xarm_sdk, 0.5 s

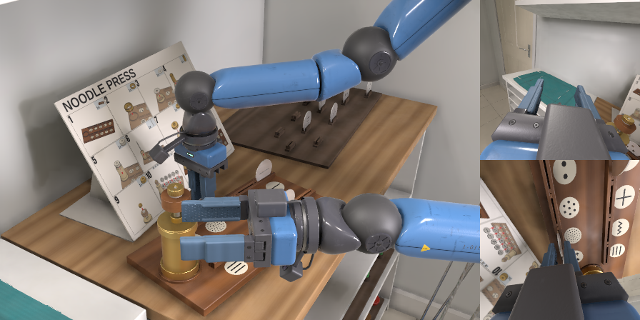R 607 -9 78, -2 -4 -100, -86 50 0, 18. L 533 336 268, 97 25 0, 25 -97 0, 64. Base. Camera 384 842 670, 15 -85 -50, -98 -18 1
right.set_servo_cartesian([607.3, -9.4, 77.7, -180.0, -2.8, -120.3])
right.set_gripper_position(161)
left.set_servo_cartesian([532.8, 336.5, 268.1, -88.6, -89.8, -76.9])
left.set_gripper_position(576)
base.move(0.0, 0.0, 0.0)

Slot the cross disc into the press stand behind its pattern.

right.set_servo_cartesian([601.7, -21.7, 112.0, -180.0, -2.8, -120.3])
left.set_servo_cartesian([532.8, 336.4, 268.1, -87.4, -89.8, -78.1])
base.move(-0.1, 0.0, 0.0)
